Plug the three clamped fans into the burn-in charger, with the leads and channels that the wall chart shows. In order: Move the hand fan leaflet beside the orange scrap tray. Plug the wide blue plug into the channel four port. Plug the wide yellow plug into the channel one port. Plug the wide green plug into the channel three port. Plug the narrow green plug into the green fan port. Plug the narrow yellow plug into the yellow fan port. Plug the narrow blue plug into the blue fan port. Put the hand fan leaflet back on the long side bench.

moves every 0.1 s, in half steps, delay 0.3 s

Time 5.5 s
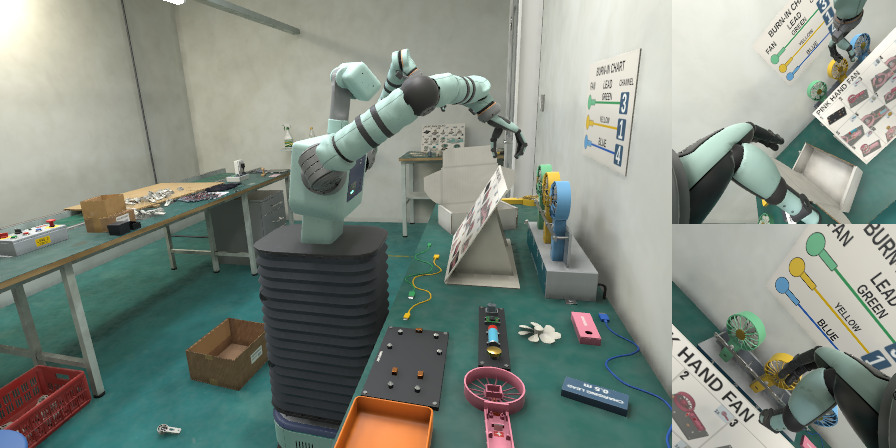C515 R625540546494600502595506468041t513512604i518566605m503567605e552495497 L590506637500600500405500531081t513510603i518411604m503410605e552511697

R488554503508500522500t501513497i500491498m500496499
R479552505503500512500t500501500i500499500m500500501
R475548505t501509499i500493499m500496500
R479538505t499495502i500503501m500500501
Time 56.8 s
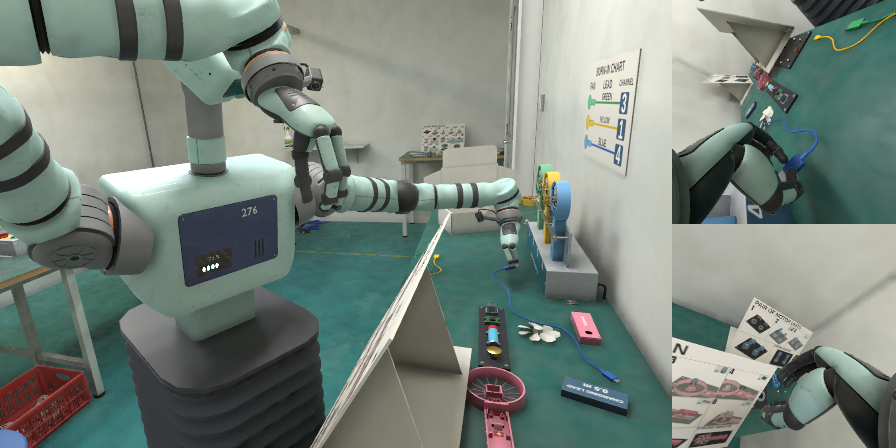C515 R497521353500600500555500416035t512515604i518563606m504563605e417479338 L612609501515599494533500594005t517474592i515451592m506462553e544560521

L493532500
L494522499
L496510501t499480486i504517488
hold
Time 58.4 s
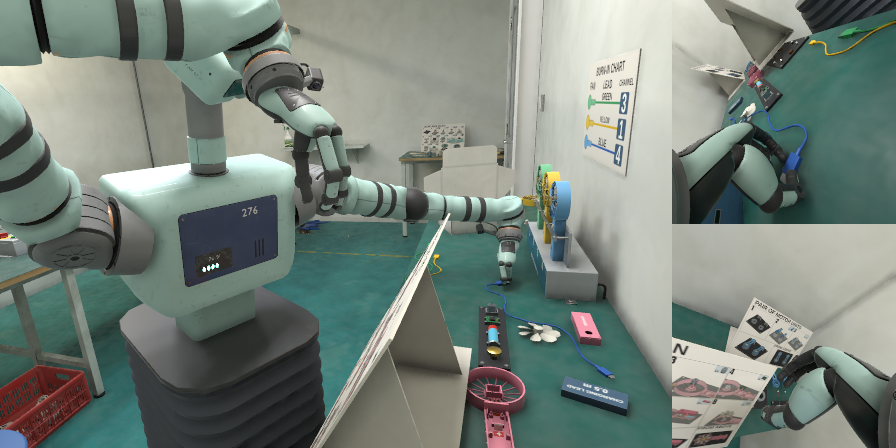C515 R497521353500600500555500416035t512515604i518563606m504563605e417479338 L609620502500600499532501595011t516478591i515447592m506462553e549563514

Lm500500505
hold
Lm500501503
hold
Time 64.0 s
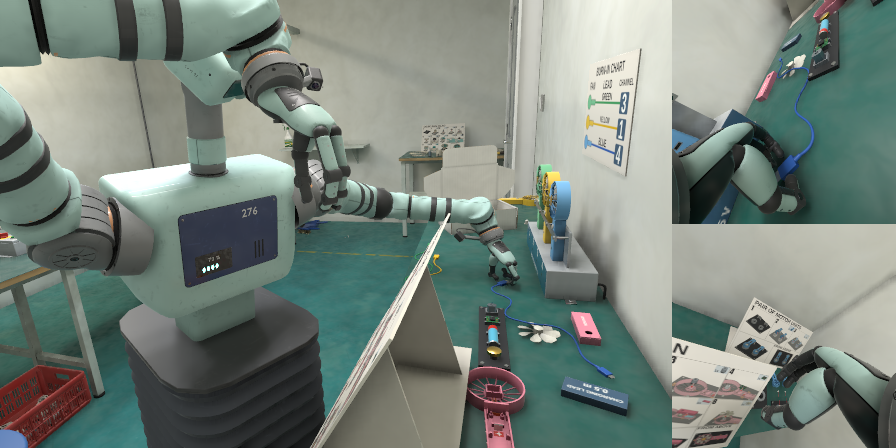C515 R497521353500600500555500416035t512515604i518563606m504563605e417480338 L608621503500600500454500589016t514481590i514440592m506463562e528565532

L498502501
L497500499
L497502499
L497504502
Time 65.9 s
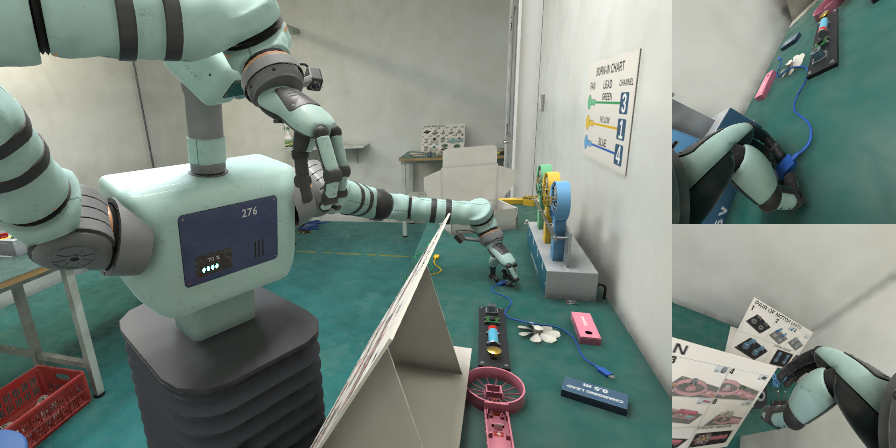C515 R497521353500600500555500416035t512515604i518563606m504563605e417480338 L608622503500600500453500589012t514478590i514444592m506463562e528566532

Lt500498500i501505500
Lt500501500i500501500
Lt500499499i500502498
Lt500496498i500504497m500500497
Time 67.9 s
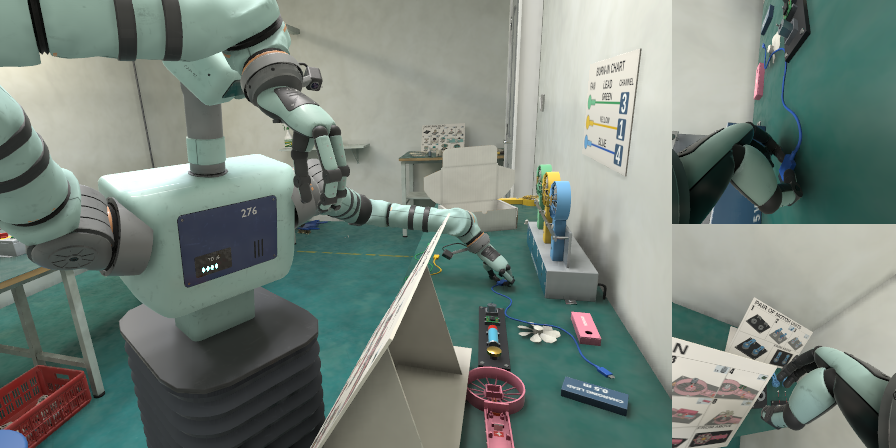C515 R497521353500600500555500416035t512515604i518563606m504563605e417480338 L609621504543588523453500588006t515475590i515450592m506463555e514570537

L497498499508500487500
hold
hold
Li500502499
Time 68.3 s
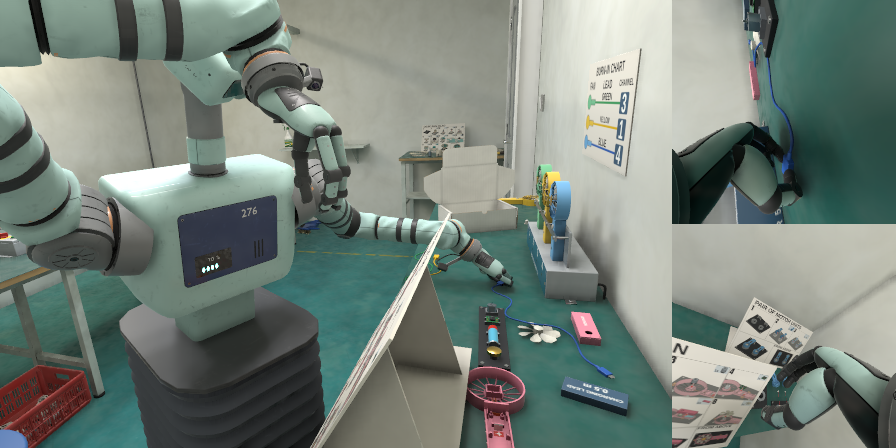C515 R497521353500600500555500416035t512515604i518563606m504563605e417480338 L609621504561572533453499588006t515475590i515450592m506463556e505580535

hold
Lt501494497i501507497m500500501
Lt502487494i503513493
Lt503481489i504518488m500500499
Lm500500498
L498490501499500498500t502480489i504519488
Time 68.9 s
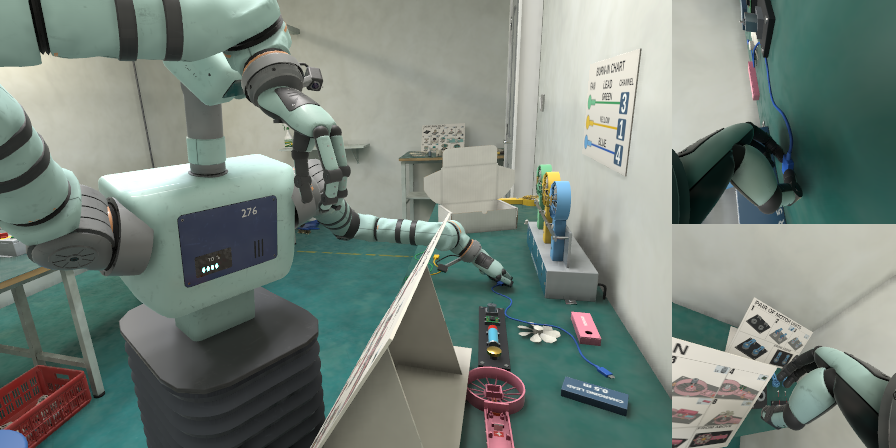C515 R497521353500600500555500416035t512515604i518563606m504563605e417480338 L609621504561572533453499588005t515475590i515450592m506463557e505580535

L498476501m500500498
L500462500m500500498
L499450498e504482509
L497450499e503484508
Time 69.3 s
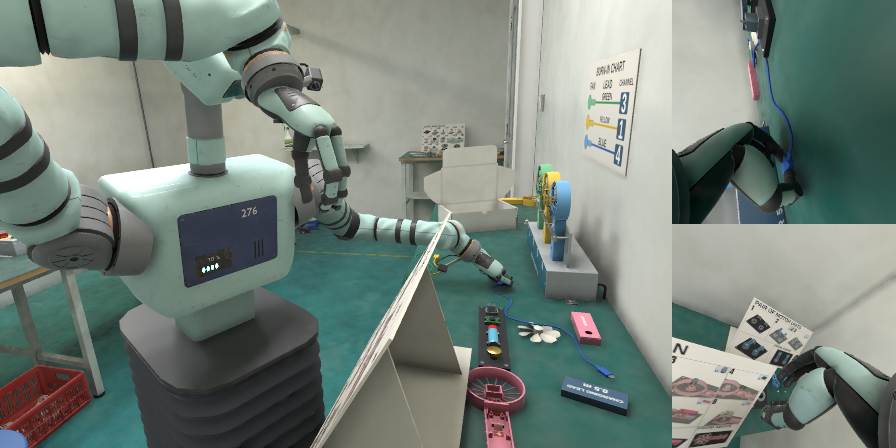C515 R497521353500600500555500416035t512515604i518563606m504563605e417480338 L609620504561572532453500588005t515474591i515451592m506463555e505579536

L497462499
L498476501
L498488501
hold
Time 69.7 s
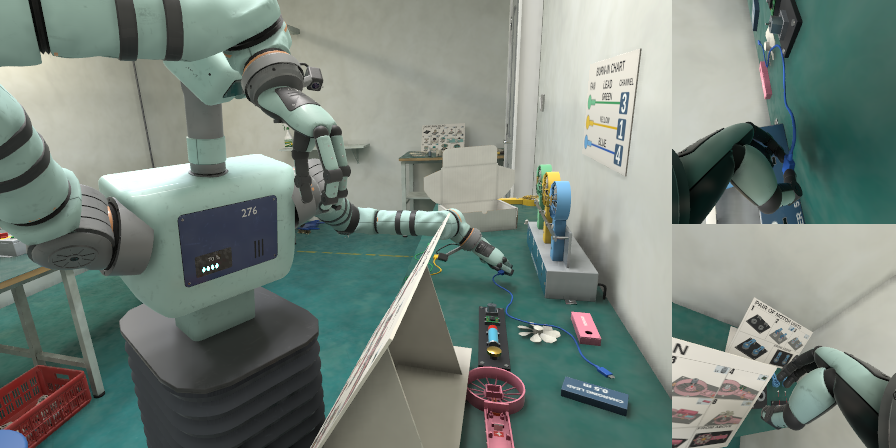C515 R497521353500600500555500416035t512515604i518563606m504563605e417480338 L610611503561572532453500588005t515474591i515451593m506463554e506576537

hold
hold
hold
hold
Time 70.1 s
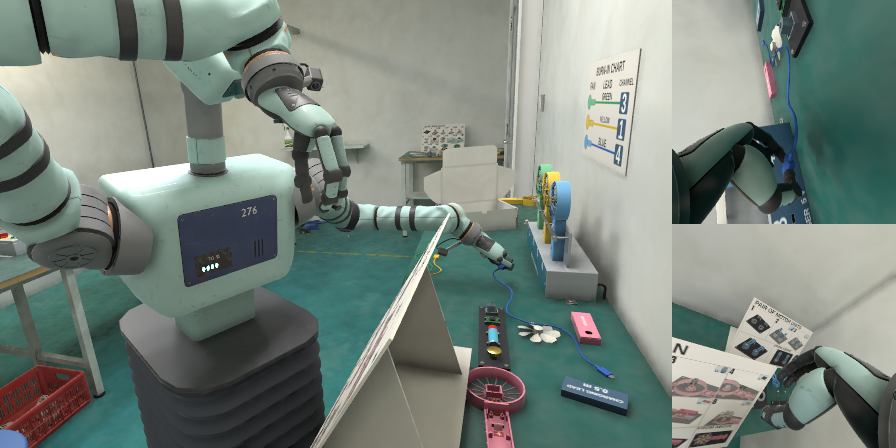C515 R497521353500600500555500416035t512515604i518563606m504563605e417480338 L610609504561572532453500588005t515474591i516451592m506463553e506575538

hold
hold
hold
hold
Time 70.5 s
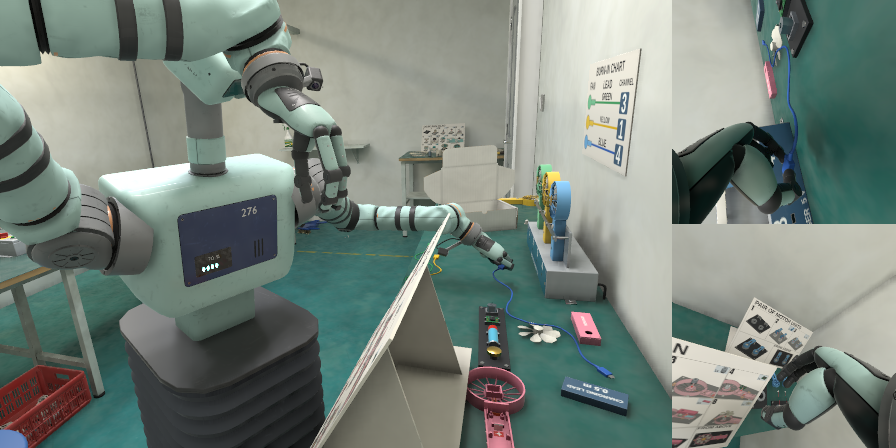C515 R497521353500600500555500416035t512515604i518563606m504563605e417480338 L610609504561572532453500588004t514474590i516451592m506463553e506575538

hold
hold
hold
hold
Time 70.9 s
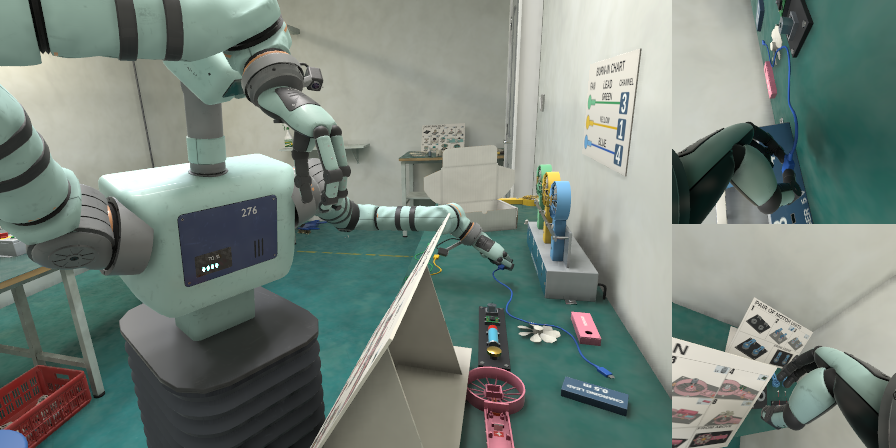C515 R497521353500600500555500416035t512515604i518563606m504563605e417480338 L610609504561572532453500588004t514474590i516451592m506463553e506575538

hold
hold
hold
Lt504480489i504518487m500499499
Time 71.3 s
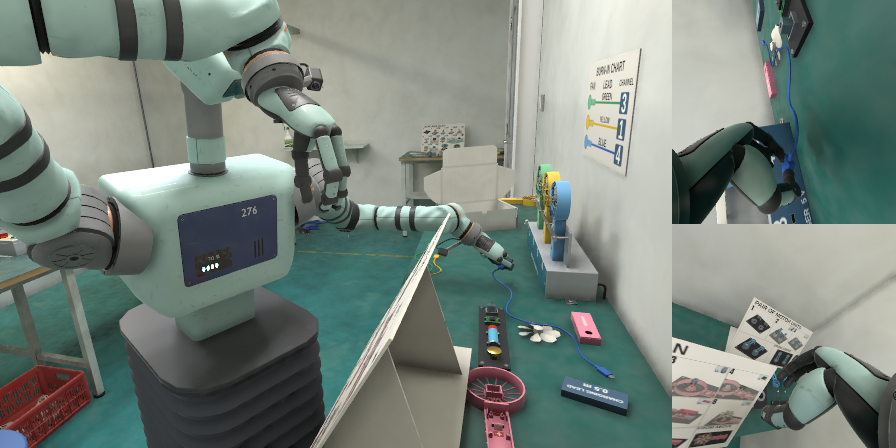C515 R497521353500600500555500416035t512515604i518563606m504563605e417480338 L610609504561572532453500588004t514474590i516451592m506463553e506575538

hold
hold
L503490498499514503500
L511484498497530507500
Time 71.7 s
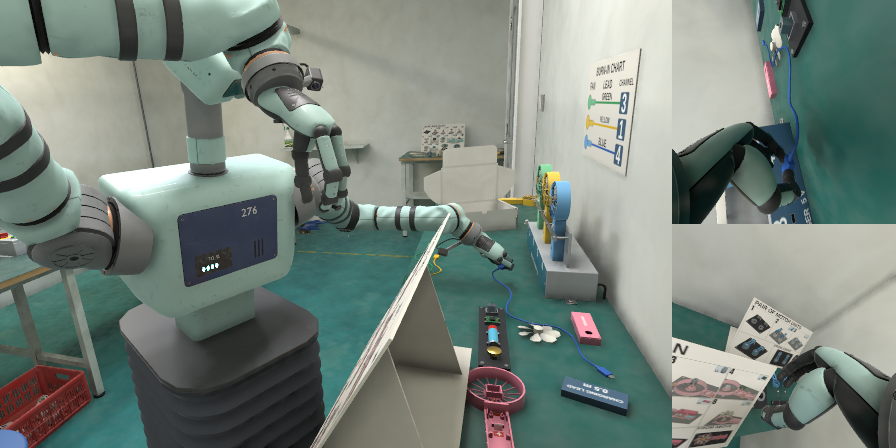C515 R497521353500600500555500416035t512515604i518563606m504563605e417480338 L610609504561572532453500588004t514474590i516451592m506463553e506575538

L518480498497542509500e541444511
L524476496498550511500
L524474493498554511500
L522472490496556512500
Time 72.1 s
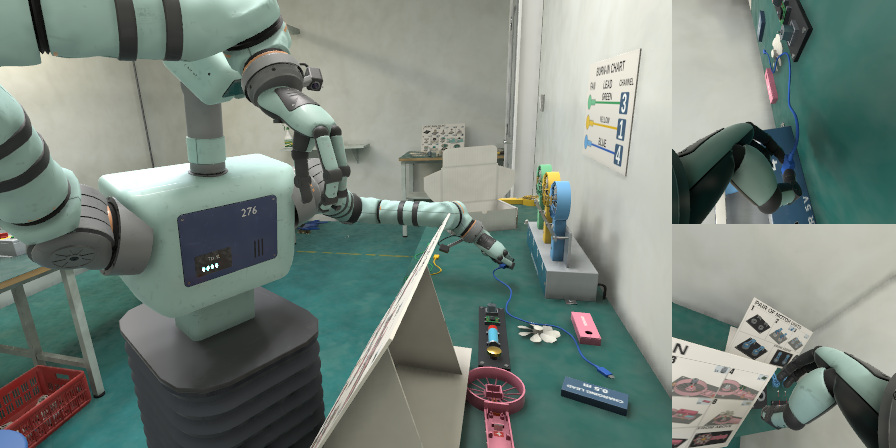C515 R497521353500600500555500416035t512515604i518563606m504563605e417480338 L612607503563575523467499594005t515474591i515452592m506462553e512565541

L524472489498556511500
L523472491501554512500
L517478493502544511500
L509482496502530506500
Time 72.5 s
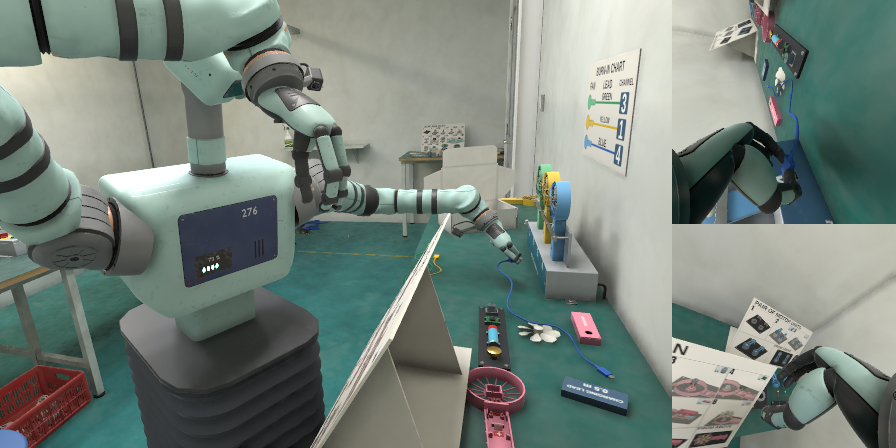C515 R497521353500600500555500416035t512515604i518563606m504563605e417480338 L616603501560580499502500600004t515474591i515452592m506462553e521564537

L502488499502514503500
L497494499
hold
hold
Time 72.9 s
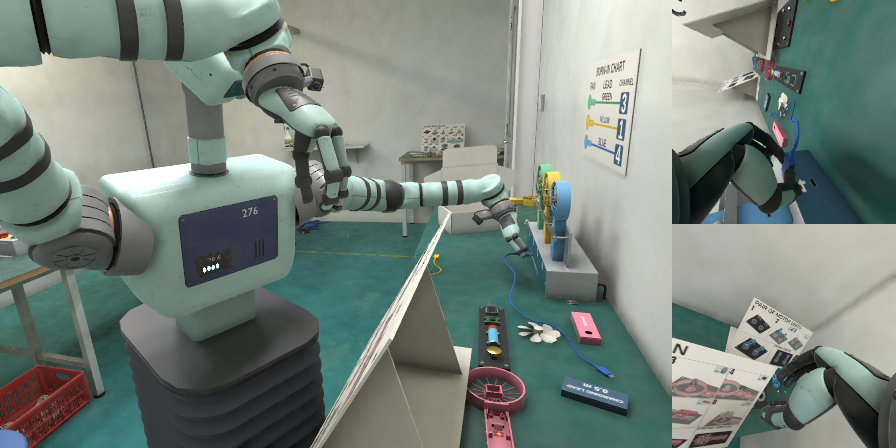C515 R497521353500600500555500416035t512515604i518563606m504563605e417480338 L621599499551583480536501593004t515474591i515452592m506462553e537559528

hold
hold
hold
hold
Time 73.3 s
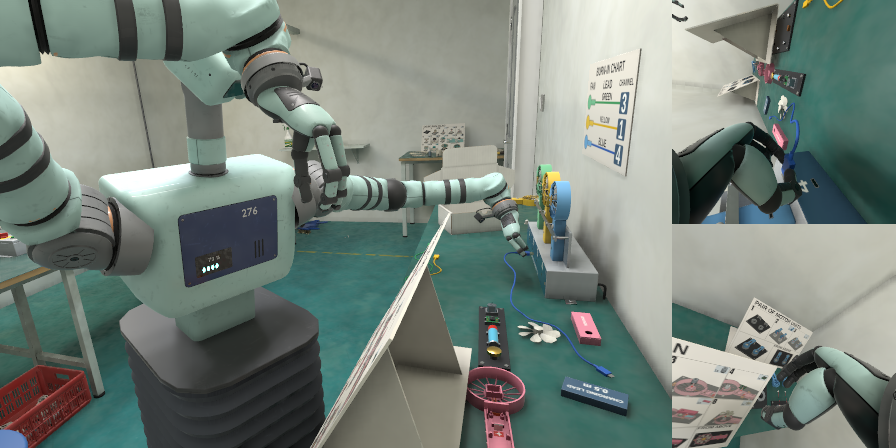C515 R497521353500600500555500416035t512515604i518563606m504563605e417480338 L621599499551584480536500593005t515474591i515452592m506462553e537559528

hold
L498506501
L501520502
L501530502501500497500
L502536503
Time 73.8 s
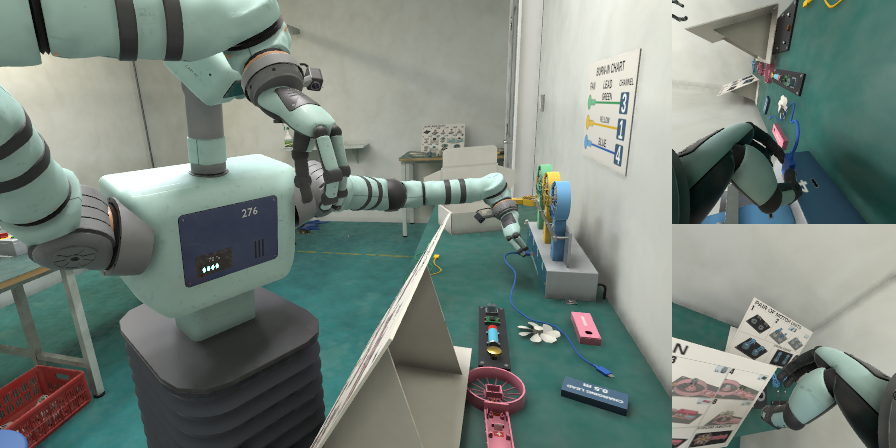C515 R497521353500600500555500416035t512515604i518563606m504563605e417480338 L621599499551584480536500593005t515474591i515452592m506462553e537559528

L504536502503500498500
L506534501503500498500
L506524498
L508514497t503479487i504517488
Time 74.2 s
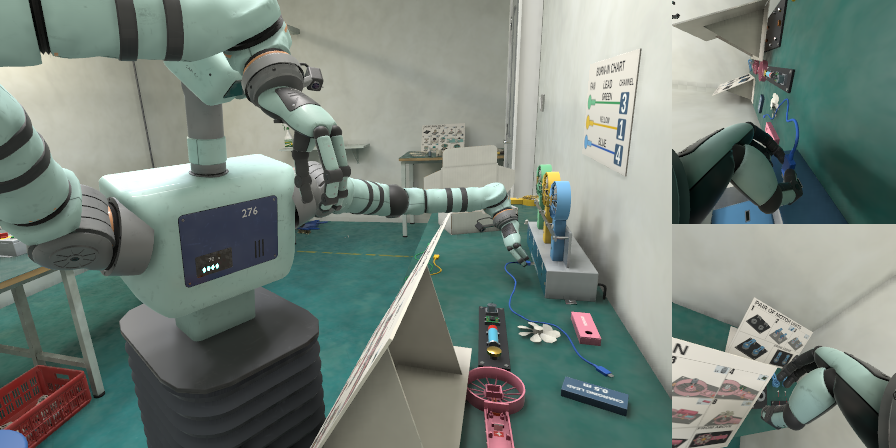C515 R497521353500600500555500416035t512515604i518563606m504563605e417480338 L622607499552583481536499593005t515474591i515452592m506462553e538563526

L505504497
hold
hold
hold
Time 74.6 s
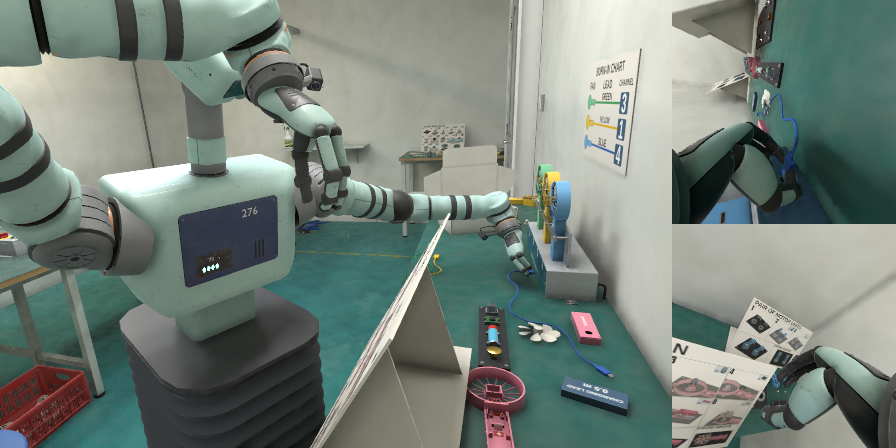C515 R497521353500600500555500416035t512515604i518563606m504563605e417480338 L624613499552583481536498593005t516474591i515452592m506462553e540566522

hold
hold
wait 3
L499496498
L501496494
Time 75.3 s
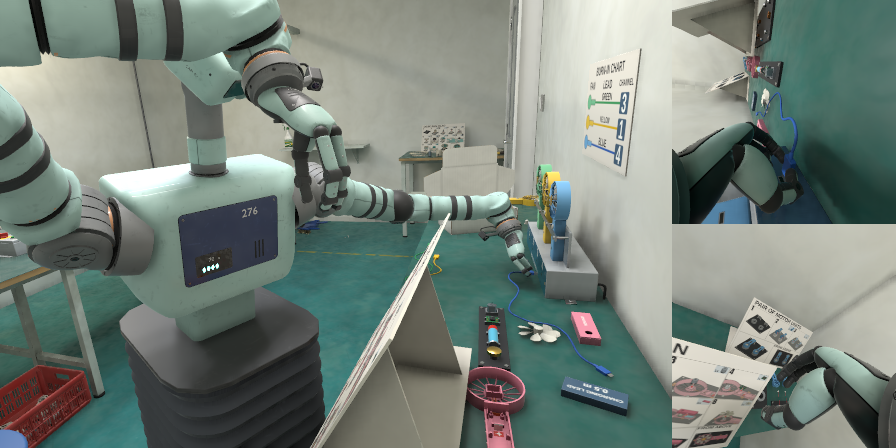C515 R497521353500600500555500416035t512515604i518563606m504563605e417480338 L624613499552583481536498593005t516475591i515451592m506462553e541566522

L502496492499500498500
L499494491
L498494494
hold
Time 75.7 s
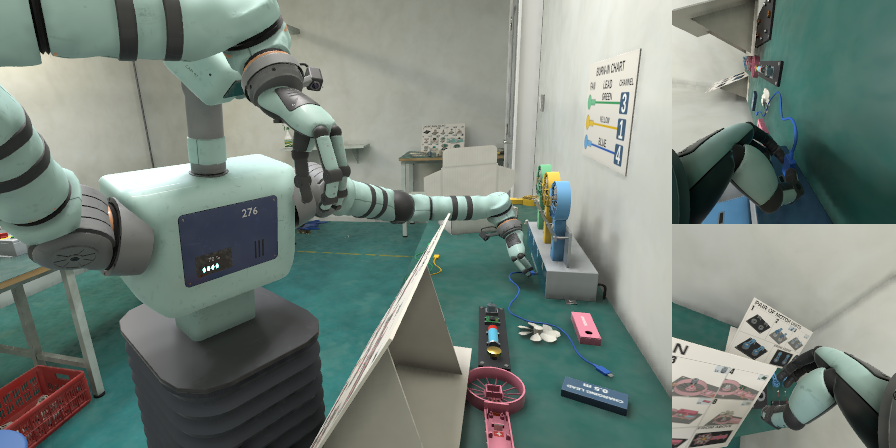C515 R497521353500600500555500416035t512515604i518563606m504563605e417480338 L625613498552583481536498593005t516475591i515451592m506462553e541566521

L503496498
L505496497
L505496497
L505496497
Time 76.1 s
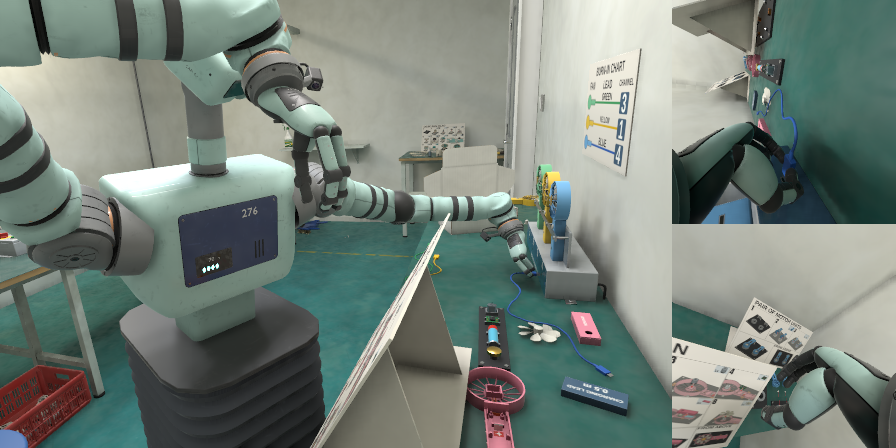C515 R497521353500600500555500416035t512515604i518563606m504563605e417480338 L625613497553583481536498593005t516475591i515451592m506462553e541567521

hold
hold
hold
L496498501
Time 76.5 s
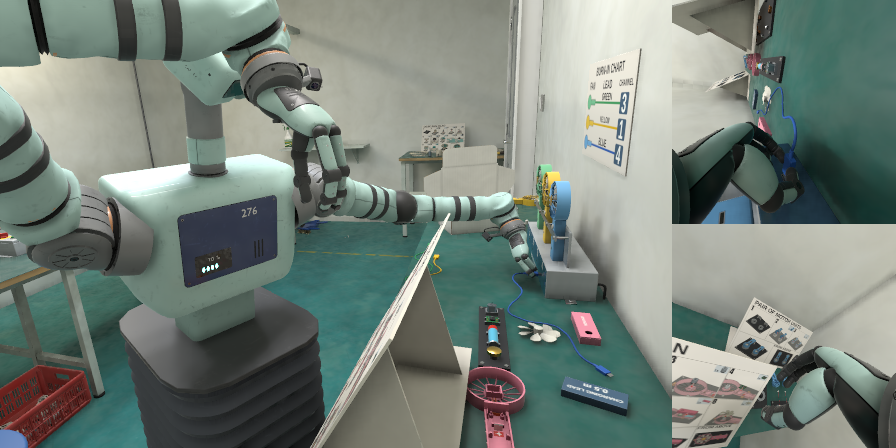C515 R497521353500600500555500416035t512515604i518563606m504563605e417480338 L626613497553583481536498593005t518474591i515451592m506462553e543567519

L489496502
L488498501t499480487
L492496498
L498494497
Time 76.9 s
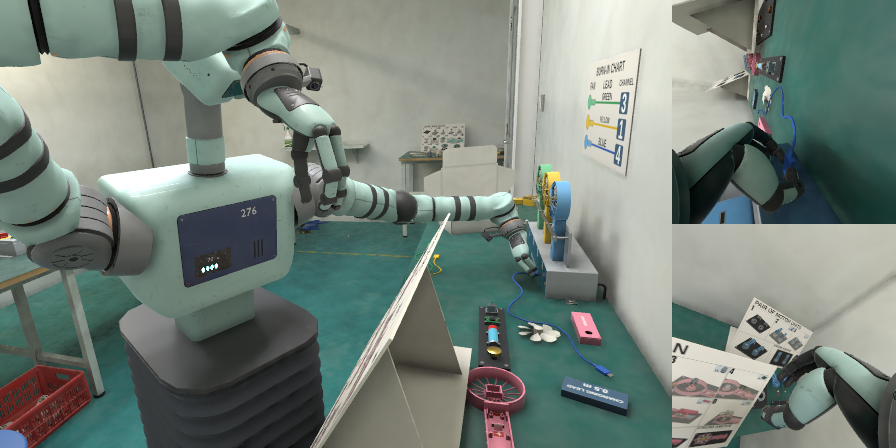C515 R497521353500600500555500416035t512515604i518563606m504563605e417480338 L626613497553583481536498593005t518474591i515451592m506462553e543567520

L505494497
L506496498
L505496497
hold
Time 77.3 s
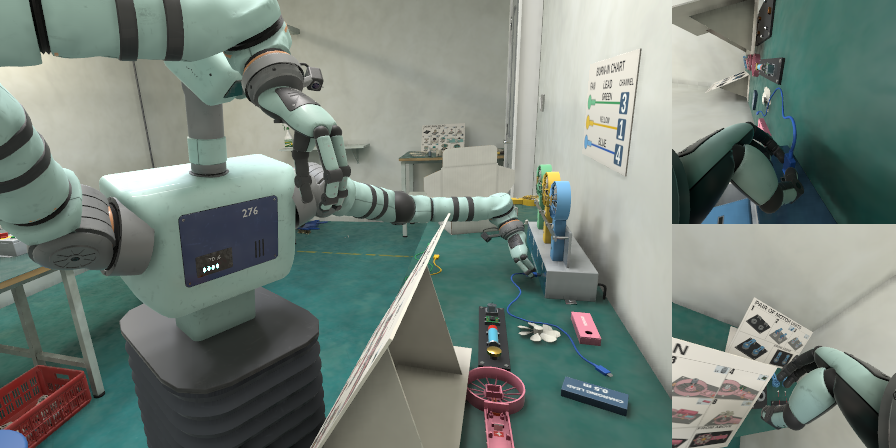C515 R497521353500600500555500416035t512515604i518563606m504563605e417480338 L626613496553583481536498593005t517474591i515451592m506462553e542567521

hold
hold
hold
hold
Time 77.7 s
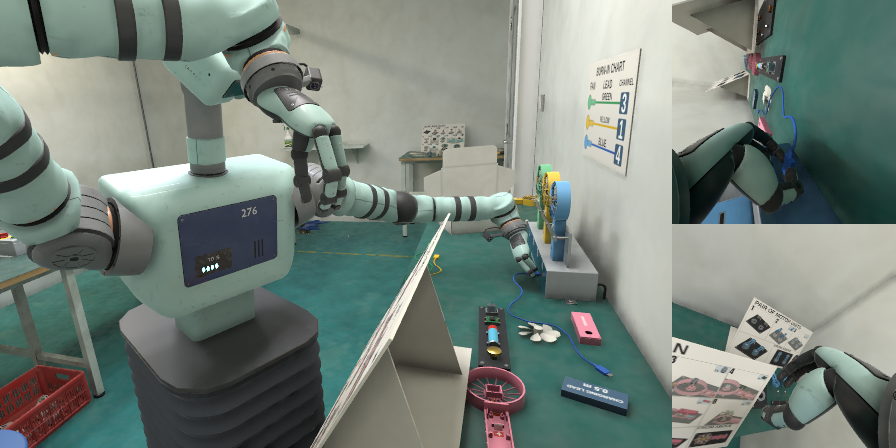C515 R497521353500600500555500416035t512515604i518563606m504563605e417480338 L627613496553583481536498593005t517474591i515451592m506462553e543567519

L505498497
L511498495
L512498497500506500500
L512498497500510500500
L513500494500496500500i504519486
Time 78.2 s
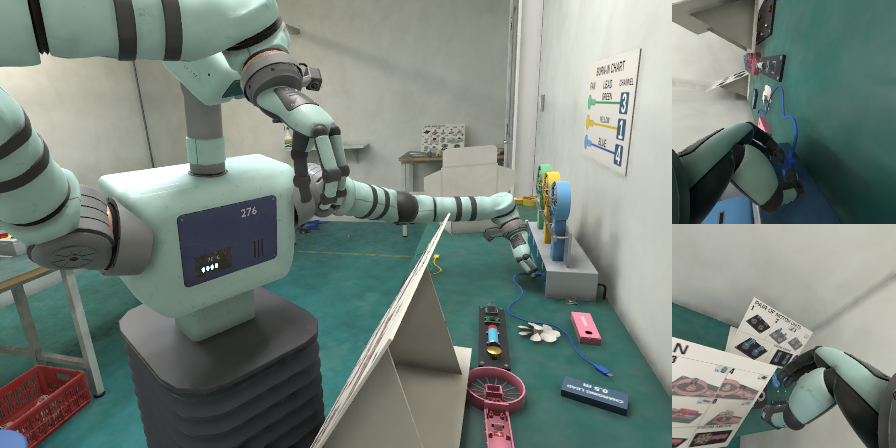C515 R497521353500600500555500416035t512515604i518563606m504563605e417480338 L627613496553583481536498593005t517474591i515450592m506462553e543567519

L512500492500482500500
L505498494500490500500
L507498495499504498500
L507498495499506498500
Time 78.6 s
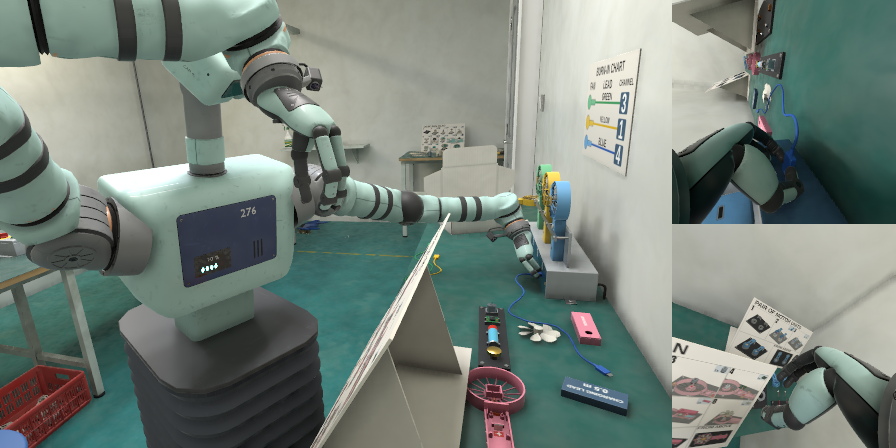C515 R497521353500600500555500416035t512515604i518563606m504563605e417480338 L629613496553583481536498593005t518474590i515450592m506462553e547566515

hold
Lt500481489
hold
L500498500
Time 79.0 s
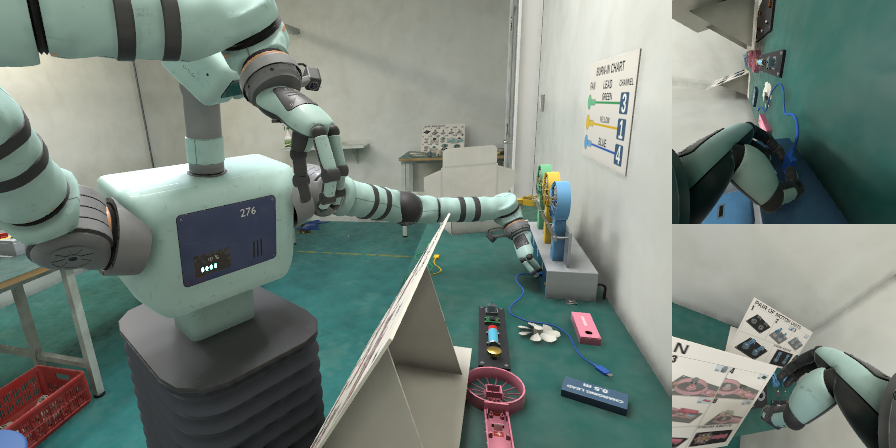C515 R497521354500600500555500416035t512515604i518563606m504563605e417480338 L629613496553583481536498593005t518474590i516450592m506462553e546566516

hold
hold
hold
L498496501
hold
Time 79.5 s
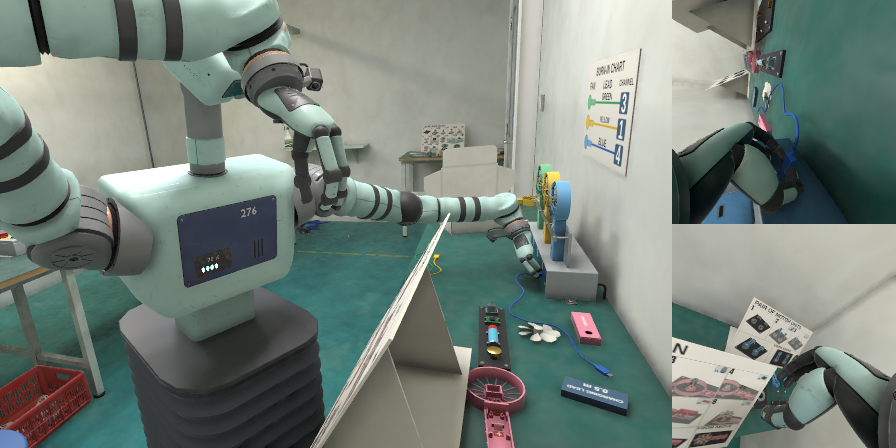C515 R497521353500600500555500416035t512515604i518563606m504563605e417480338 L629613496553583481536498593005t518474590i516450592m506462553e546566516

hold
hold
L497496499
hold
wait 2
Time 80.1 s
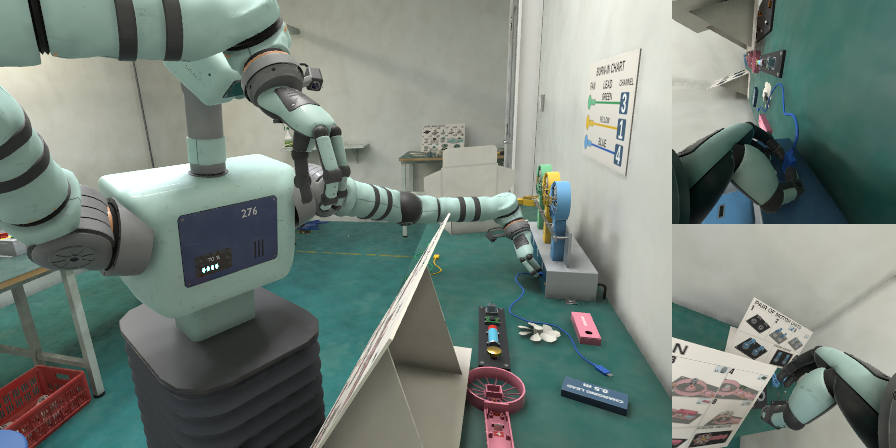C515 R497521353500600500555500416035t512515604i518563606m504563605e417480338 L629613496553583481536498593005t518474590i516450592m506462553e545566517

hold
Lt500489495i502512494
Lt500499500i500501500
Lt500501500i499499500
Lt500502500i497498500
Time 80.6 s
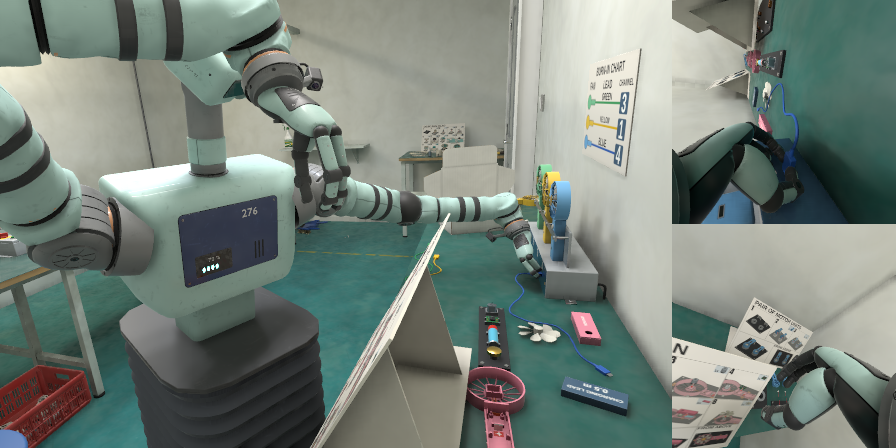C515 R497521353500600500555500416035t512515604i518563606m504563605e417480338 L629613496553583481536499593005t517474590i517450592m506462553e545566517

Lt500502500i499498500
Lt500503500i499497500
Lt499507500i499491499m500501503
Lt498505500i498493499m500500505
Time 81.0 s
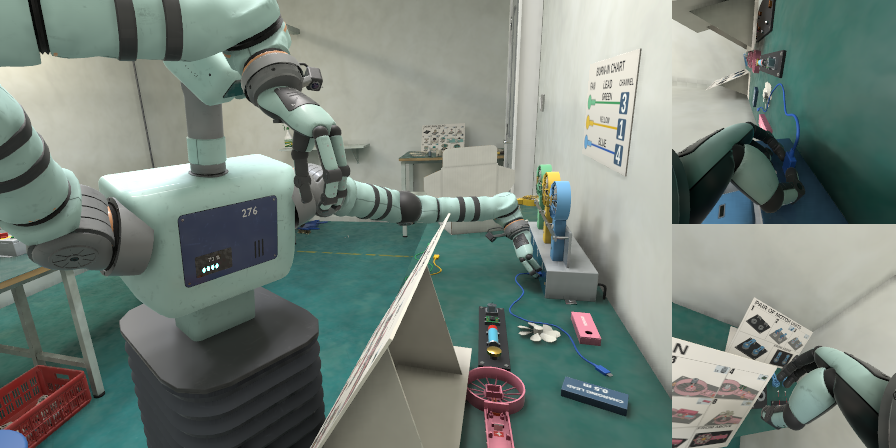C515 R497521353500600500555500416035t512515604i518563606m504563605e417480338 L629613496553583481536499593008t517476590i516448593m506462553e545566517

Lt497503500m500500505
Lm500500505
Lt498499500m500501504
Lm500501504
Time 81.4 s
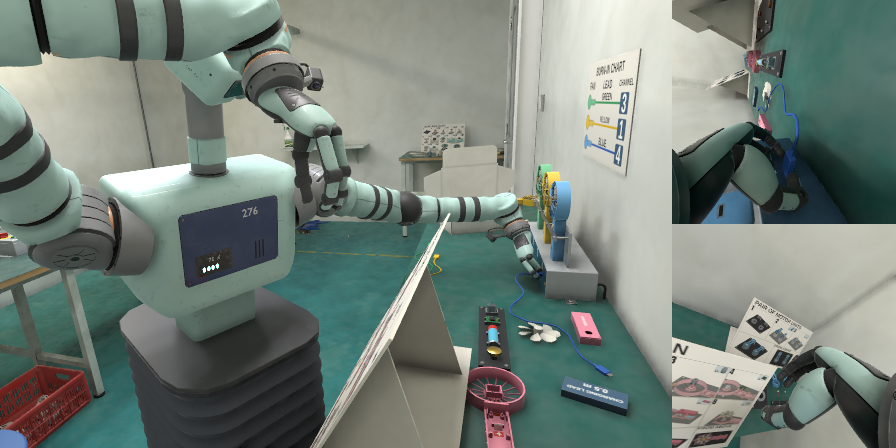C515 R497521353500600500555500416035t512515604i518563606m504563605e417480338 L629613496553583481536499593017t516481590i515441592m506462556e545566517

L494486502
L485468503498500501500
L467452508
L442440518
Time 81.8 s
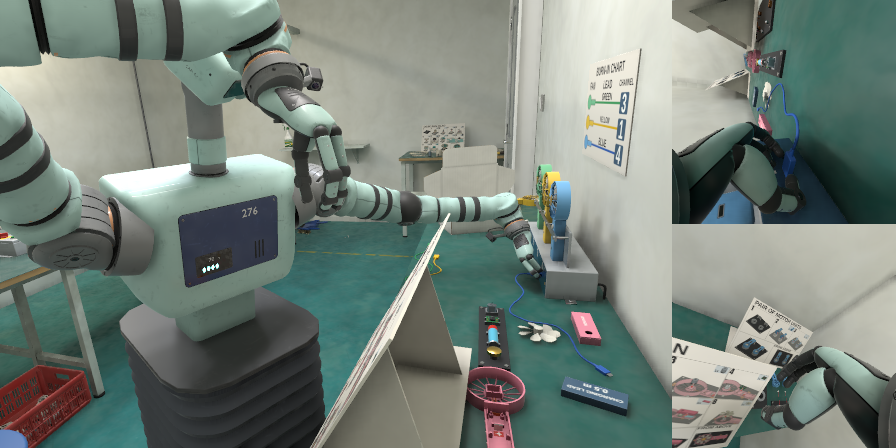C515 R497521353500600500555500416035t512515604i518563606m504563605e417480338 L629613496553583481536499593016t514481590i514440592m506463561e545566517

L420446526
L405468531497502499500
L409488531
L431494523
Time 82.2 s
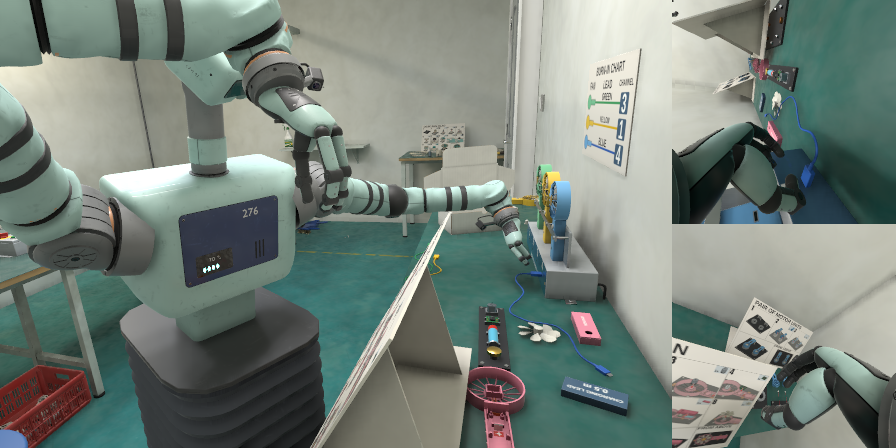C515 R497521353500600500555500416035t512515604i518563606m504563605e417480338 L620602499553583481535499594016t514481590i514440592m506463562e537563526

L457496515
L480498506
hold
hold
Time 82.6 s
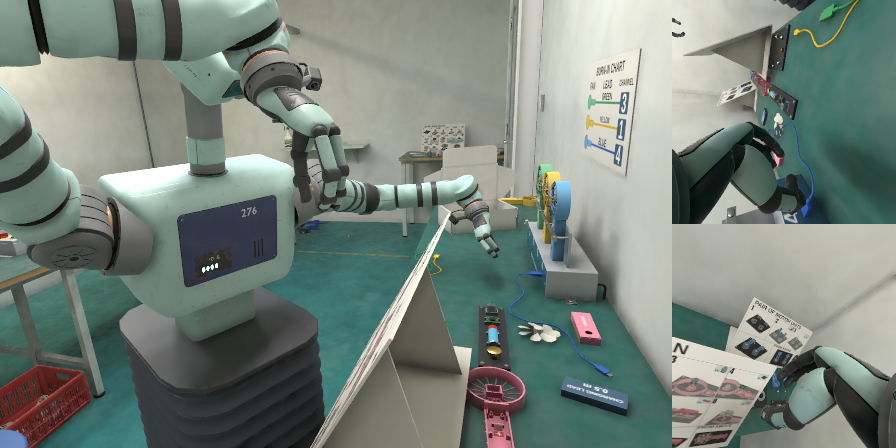C515 R497521353500600500555500416035t512515604i518563606m504563605e417480338 L603600504553582480536499593016t514481590i514440592m506463562e520563538

hold
hold
hold
L497498499
hold
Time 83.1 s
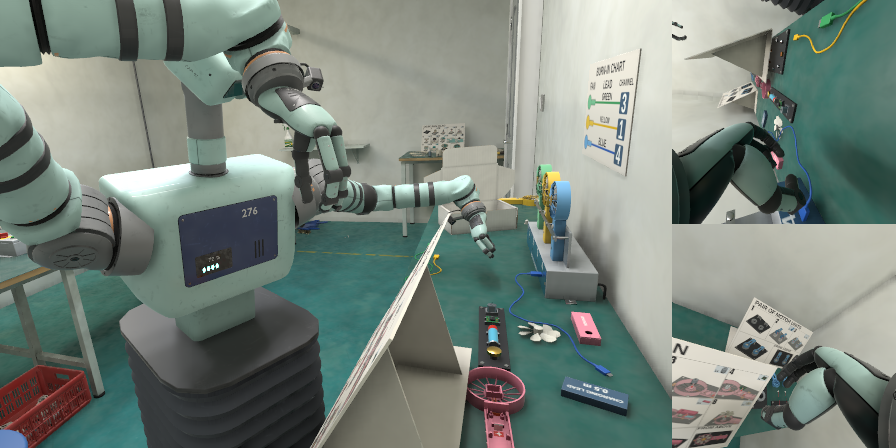C515 R497521353500600500555500416035t512515604i518563606m504563605e417480338 L602600505553583480536500593016t514481590i514440592m506463562e518563539

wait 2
R496494501 L496492501
R495482503e497484507 L496482501e501498497
R493466505499500498500e495466513 L497466499e502492496
R493452505e493454515 L497452502e502482496
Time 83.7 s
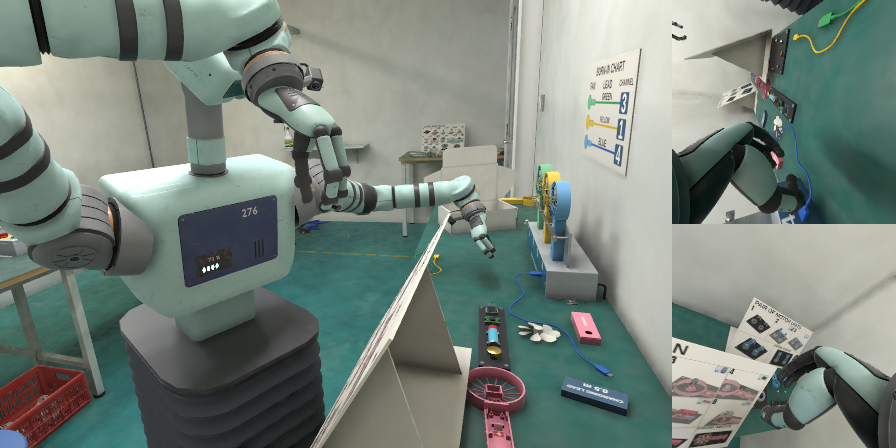C515 R497521353500600500555500416035t512515604i518563606m504563605e417480338 L602600505553583480536500593016t514481590i514440592m506463562e518563539

R494446502e496452515 L497444502e503472498
R496448501e496452515 L497448499e504468499
R497458499e498458511 L499456498500500500500e502468499
R498462497e498460508 L499460498e502468499
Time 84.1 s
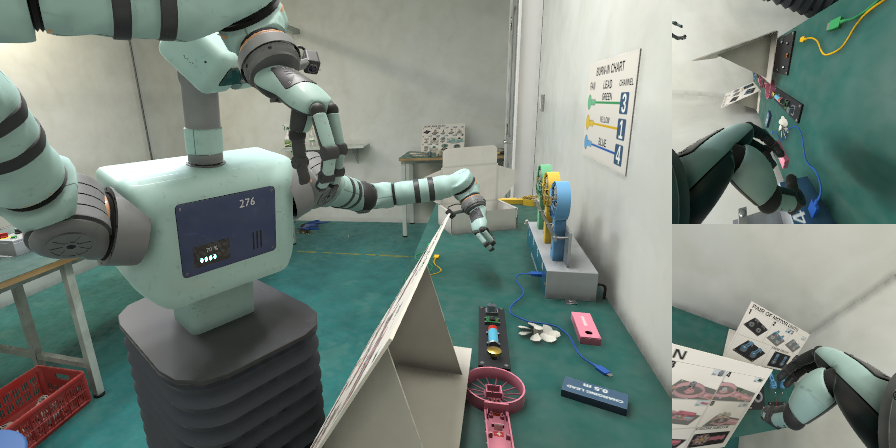C515 R497513354500600499555499416035t512515604i518563606m504563605e415470341 L602592505553582479536500593016t514481590i514440592m506463562e518559539

R498458497e498458511 L499458498e502466499
R499460498e500458510 L497458499e502468499
R497460499e500458510 L496458501e502466499
R497460499e498458508 L496458501e502466499
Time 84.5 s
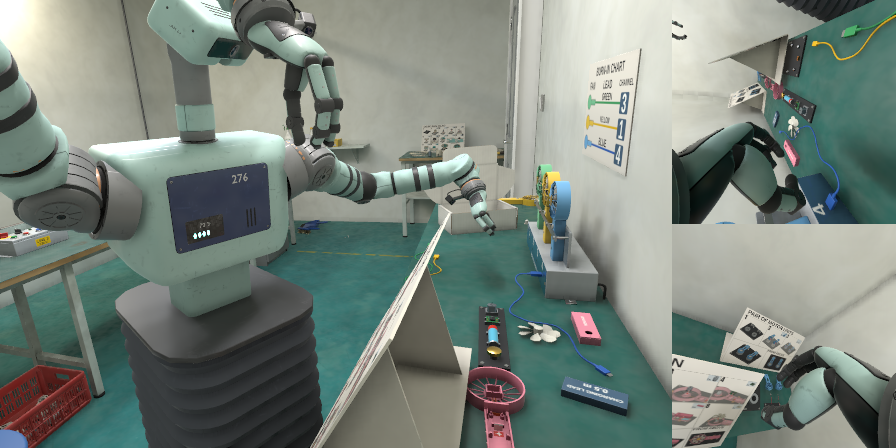C515 R497503354500600500555500416035t512515604i518563606m504563605e414461344 L602583504553582479536500593016t514481590i514440592m506463562e518552539

R497464499e500460507 L497460499e503466498
R499474498e502464503 L497470499e502470496
R498488497501500502500e504478502 L497484499e502484496
R498496497
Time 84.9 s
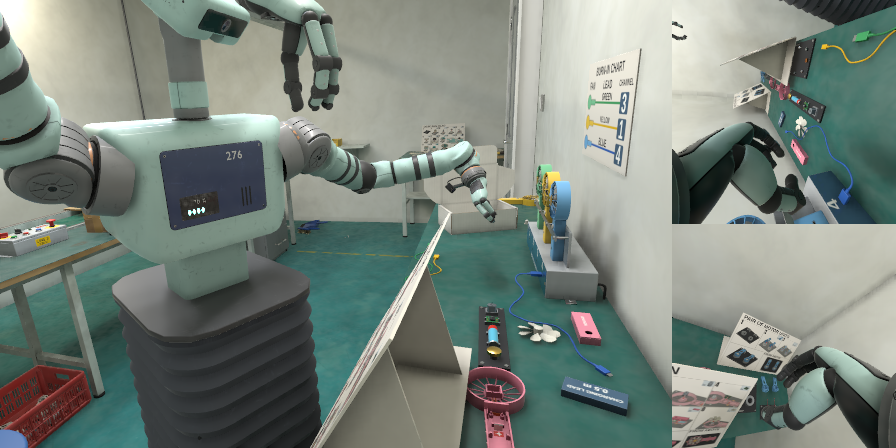C515 R497495354500600499555499416035t512515604i518563606m504563605e413452346 L602574505553582479536500593016t514481590i514440592m506463562e519544538

hold
hold
hold
hold
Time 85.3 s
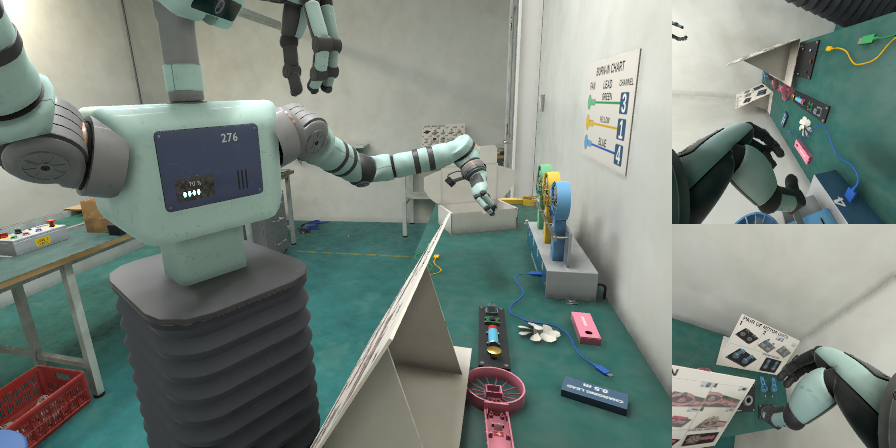C515 R497493353499600500555500416035t512515604i518563606m504563605e414449346 L602572505553583479536500593016t514481590i514440592m506463562e518542538

B497503500
B491509499
R497496507 L498498504500500500500 B484517499
B476525499
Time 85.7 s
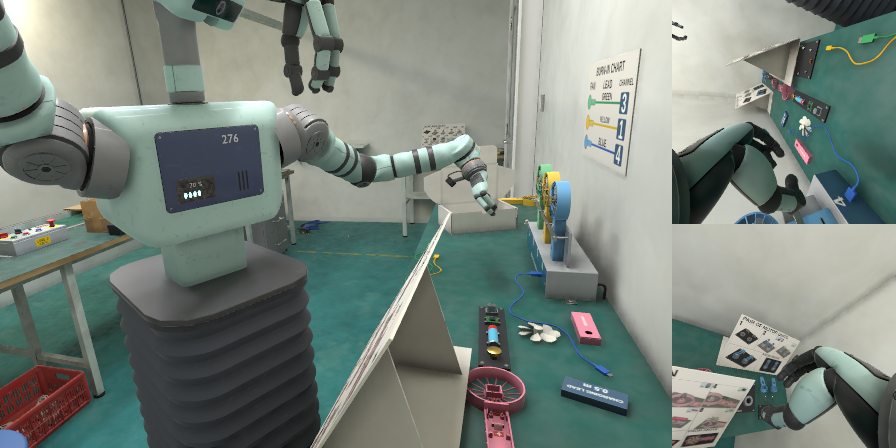C515 R497493353499600500555500416035t512515604i518563606m504563605e414449346 L602572504553583480536500593016t514481590i514440592m506463562e518542538

B469533499
B463539499
B459543499
B457546499
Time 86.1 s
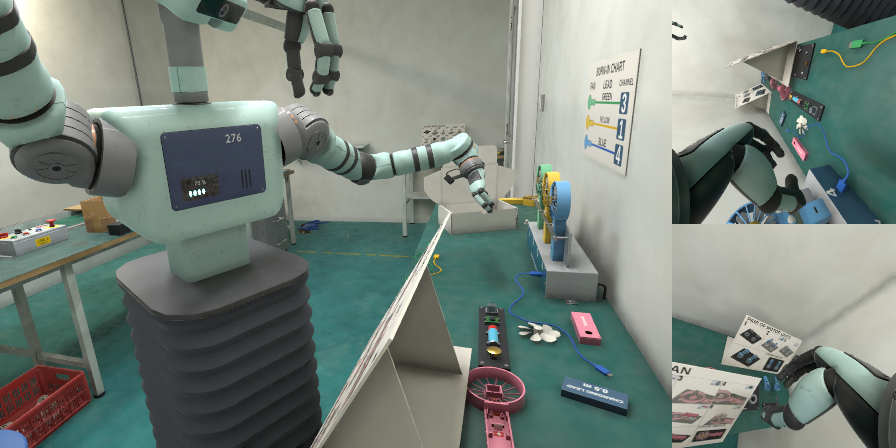C515 R497493361500600501555501416035t512515604i518563606m504563605e414449356 L603571512553583480536499593016t514481590i514440592m506463562e519542548

B455547498
B455547498
B457545499
B460542499
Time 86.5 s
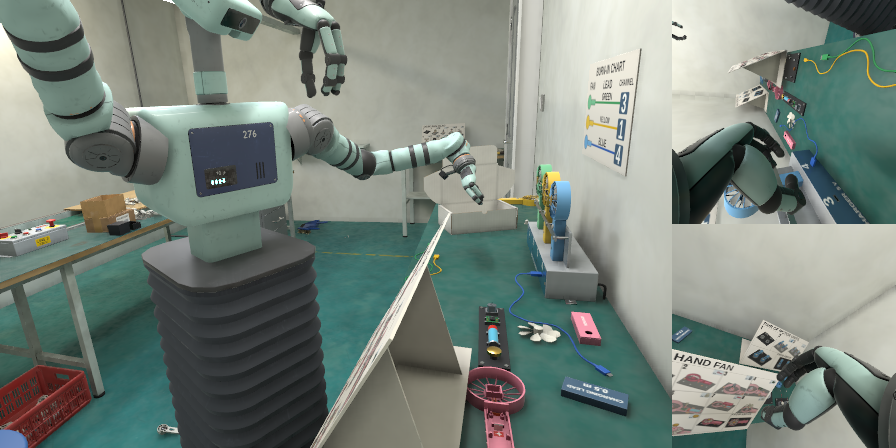C515 R500493389499600500554500416035t512515604i518563606m504563605e416449381 L605572539552583479537500593016t514481590i514440592m506463562e522542572

B464537499
B470531499
B477524499
B485516499
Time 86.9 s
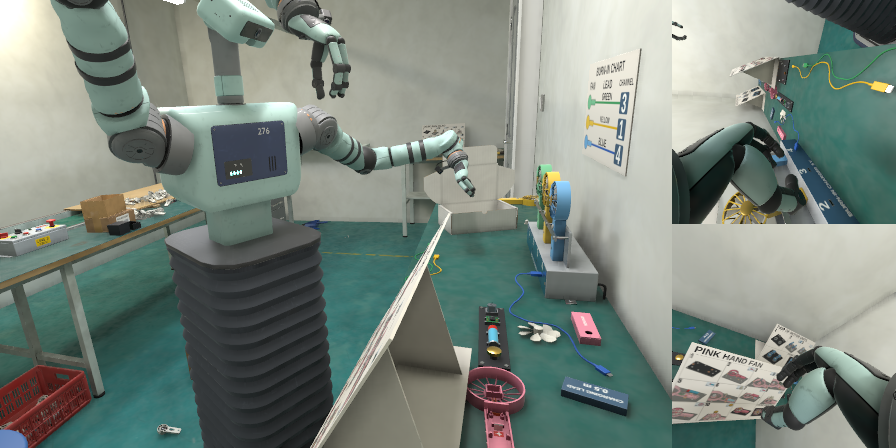C515 R502493419499600500554500416035t512515604i518563606m504563605e418449413 L608572568552583479537500593016t514481590i514440592m506463562e525542605

B493508500
hold
hold
hold
